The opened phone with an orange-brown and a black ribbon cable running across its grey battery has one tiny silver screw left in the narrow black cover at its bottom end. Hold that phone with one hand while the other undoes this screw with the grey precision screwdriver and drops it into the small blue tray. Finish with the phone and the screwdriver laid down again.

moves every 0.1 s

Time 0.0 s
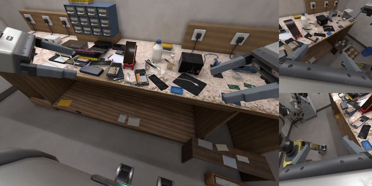C548 R547541295420558514528515595110e617558240 L452539316575553539544505410110e388570260

L500500500500500500492
L503506506500503502500
L507515516501507505483
L512525527501511507500
L515533535502515510486
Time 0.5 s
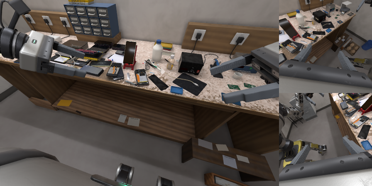C548 R547541295420558514528515595110e617558240 L457547324575559530531509405075e386566263

L516535537502516511500
L514533534502514510500e497475529
L512531532502513509486e509489534
L512531534502514509500e520501539
L514532535502515510486e530509541
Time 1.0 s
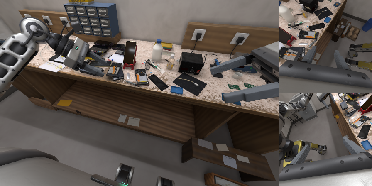C548 R547541295420558515528515595110e617558240 L464565343569572512502515401047e388556280

L516534537502516511500
L516536539502516511486
L516537540502517511500
L516537540503517512492
L516537540503517512500
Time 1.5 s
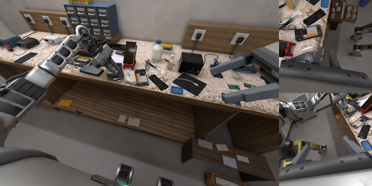C548 R547541295420558515528515595110e617558240 L472585364553584495468515407023e411559302

L516537538502516511500
L516535528502512508500
L516532516502507505500
L513526507502503503500
L510520501
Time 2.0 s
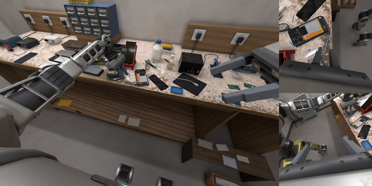C548 R547541295420558515528515595110e617558240 L480602374542590489452512413023e431556312

L506512499
L502505499500500500500
hold
L500500500
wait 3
L501502499
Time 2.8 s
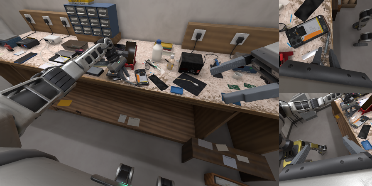C548 R547541295420558514528515595110e617558240 L481605374542590489452512413023e433557312

L502504498500499500500
L502505498
L501504499500499500500
L501504499500499500500
L501505499
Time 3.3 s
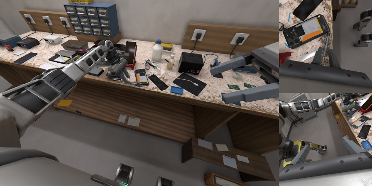C548 R547541295420558514528515595110e617558240 L482607373542590490453512413023e432558311

L501505499
L501505499
L500504500
L500504500
L500504500
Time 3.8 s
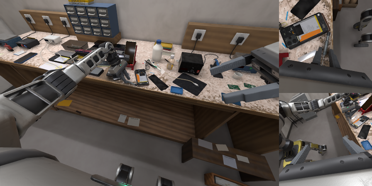C548 R547541295420558514528515595110e617558240 L482610373542590490453512413023e433559311

L501504500
L501504500
L500504500
L500505500
L500504500
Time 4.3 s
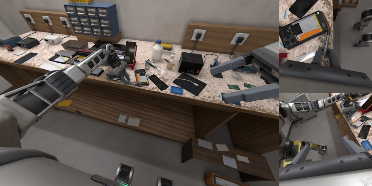C548 R547541295420558514528515595110e617558240 L482611373543590490453512413023e433559311

L500500500
hold
hold
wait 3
L500499500
L500498500500500500476
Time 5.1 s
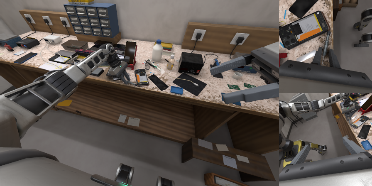C548 R547541295420558514528515595110e617558240 L482611373542590490453512413023e433559311

hold
hold
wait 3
R500498500 L500497500
R500491500e500491500 L500491500e500491500
R500483500e500482500 L500483500e500483500
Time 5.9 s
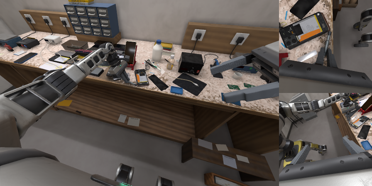C549 R548542296419558514527515595110e618559242 L482612373542590490454512412011e433561311

R500478500e500479500 L500478500e500479500
R500479500e500480500 L500479500e500480500
R500484500e500483498 L500484500e500482500
R500493500e500491498 Le500490499
R500499500 L501499500
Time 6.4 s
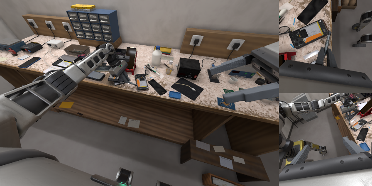C548 R548544297420558514528515595110e618560242 L482613375543590490453512412011e433561313

hold
L500499500
hold
R499500500500500500492 L500499498
R496505504496504501500 L505496489499499495500
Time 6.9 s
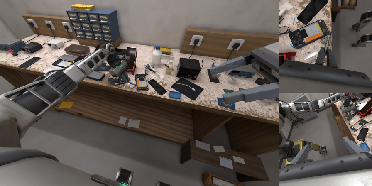C548 R548544297420558514528515595110e618560242 L483613374542590490453512413011e433562313

R491512507492509502478 L511491476497498490500
R485518511487513504500 L516486463496497485500
R482522514484516505486 L520482454495497481500
R481524515483517505500 L521480449495497480500
R481524515483517504486 L521480449494497480500
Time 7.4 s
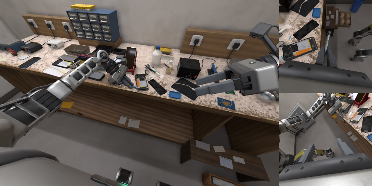C548 R540554304420556520547539579074e615564242 L491605354566574487462518409011e418573299

R481524515483518504500 L521479449494498479500e480522464
R482524516483518505486 L520480451494498479500e484522463
R482524515483518505500 L517482458495497482500
R481525515483518505486 L514486467496498486500
R481525516483518505500 L508492481498499492500
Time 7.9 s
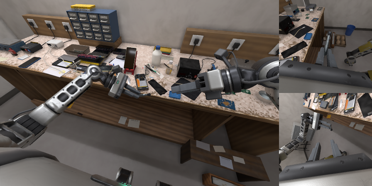C548 R529567312423557528563565543032e610570246 L501595330587547486474521406011e409582282

R482525516483517505493
R481525516484517504500
R480526515484517504500
R479524514488512503500 L500500500
R478522513494507502500
